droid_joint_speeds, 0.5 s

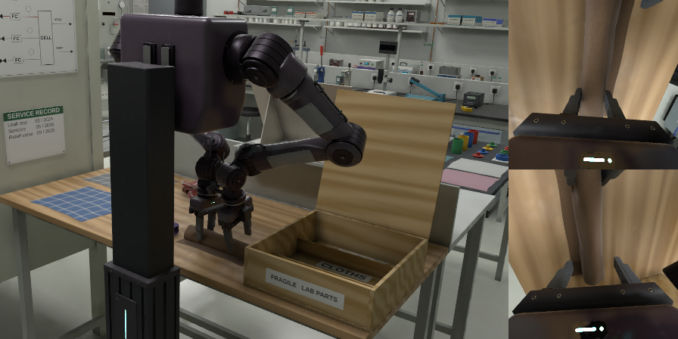R joints 42 30 -107 115 -58 -68 71, 210 -66 908, 24 0 -97, 97 0 24, 77. L joints 55 26 -114 105 -59 -37 75, 220 73 881, -6 0 -100, -100 0 6, 41. Torso joints 941. Base. Camera -982 -932 1544, 79 55 -28, 58 -81 4

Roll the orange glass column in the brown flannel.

[-0.03, -0.03, 0.44, -0.21, -0.57, 0.74, 0.08, 0.27, -0.05, -0.04, -0.29, 0.19, 0.39, -0.81, 0.01, 0.64, -0.002, 0.000, 0.000, 0.000]
